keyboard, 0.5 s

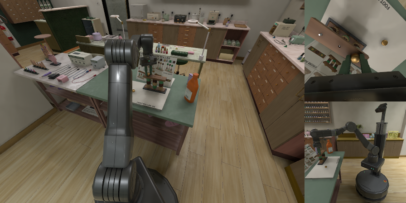R -28 444 780, 0 100 0, -93 0 -37, 24. Base. Head -32 43. Camera 594, 0 68 73, 100 0 0

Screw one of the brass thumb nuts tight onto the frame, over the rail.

> a1 e55 x6
